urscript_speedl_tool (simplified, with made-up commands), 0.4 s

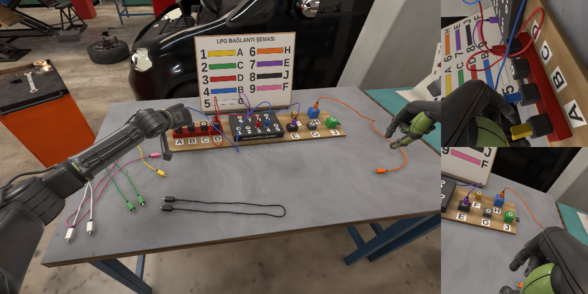R 425 339 362, -17 98 5, 24 0 97, 12, tips 15 28 124, 15 66 125, 6 44 74, -10 40 66, -21 39 60. L -163 473 597, -36 63 69, -89 0 -46, 13, tips 16 -27 124, 15 -66 125, 7 -44 65, -10 -42 58, -22 -41 53. Base. Head 4 45. Camera 1376, 0 71 70, 100 0 0

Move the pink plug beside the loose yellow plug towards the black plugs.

right: speedl(in_tool([0.000, 0.000, 0.000, 0.00, 0.00, 0.00]), a=5)
right: rq_move(224)
right: set_thumb([0.000, 0.000, 0.000])
right: set_index([0.000, 0.000, 0.000])
right: set_middle([0.000, 0.000, 0.000])
right: set_ring([0.000, 0.000, 0.000])
right: set_little([0.000, 0.000, 0.000])
left: speedl(in_tool([-0.002, 0.001, -0.032, 0.00, 0.00, 0.00]), a=5)
left: rq_move(223)
left: set_thumb([-0.001, -0.003, 0.000])
left: set_index([0.000, 0.007, 0.000])
left: set_middle([-0.002, 0.002, 0.012])
left: set_ring([0.000, -0.001, 0.001])
left: set_little([0.000, 0.002, 0.011])
set_base([0.000, 0.000, 0.000])
set_head([0.00, 0.00])
